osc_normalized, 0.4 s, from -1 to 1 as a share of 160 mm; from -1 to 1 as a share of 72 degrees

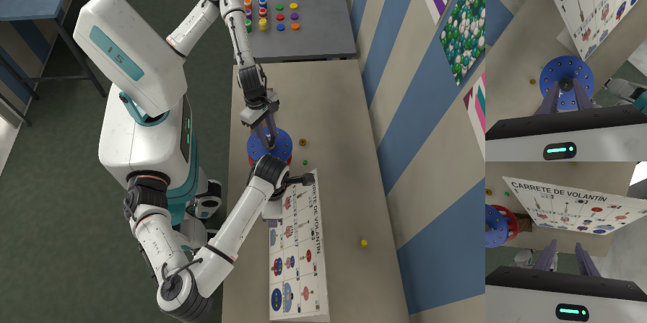R 379 -249 315, 0 0 -100, -8 -100 0, 48. L 391 45 245, 18 -19 -97, -71 -71 0, 34. Base. Camera 358 -588 1226, -5 49 -87, 100 -4 -8

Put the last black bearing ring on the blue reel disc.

[0.000, 0.000, 0.000, 0.000, 0.000, 0.000, 0.25, 0.001, 0.000, -0.026, 0.000, 0.000, 0.000, 0.60, 0.000, 0.000, 0.000]
